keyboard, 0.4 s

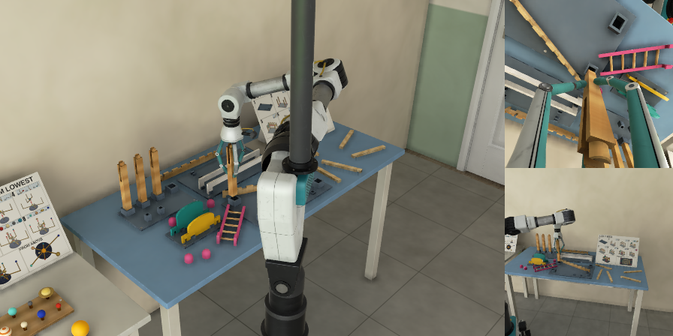R -72 1158 1872, 1 100 1, -71 1 -70, 19, tips 0 -11 199, 16 8 200, -15 9 200. Base. Camera 1296, 0 52 85, 100 0 0

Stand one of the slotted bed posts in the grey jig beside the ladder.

> d4 f2 s1 x15
